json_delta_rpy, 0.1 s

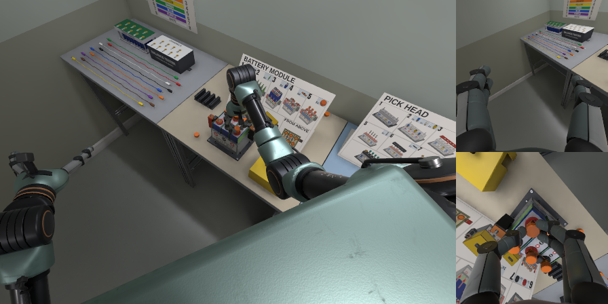R 558 -254 163, 0 0 -100, 28 96 0, 15, tips 0 -17 145, 12 14 146, -12 16 146. L 530 283 348, 93 4 -37, -5 -97 -25, 126, tips 0 75 145, 12 -74 147, -12 -74 147. Base. Camera 115 -26 801, 47 -20 -86, -39 -92 0

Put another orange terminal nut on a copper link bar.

{"right": {"position": {"x": -0.4, "y": 0.2, "z": 0.0}, "rotation": {"roll": 0.0, "pitch": 0.0, "yaw": -12.1}, "grip": 0.00}, "left": {"position": {"x": -0.1, "y": 0.3, "z": 0.0}}}
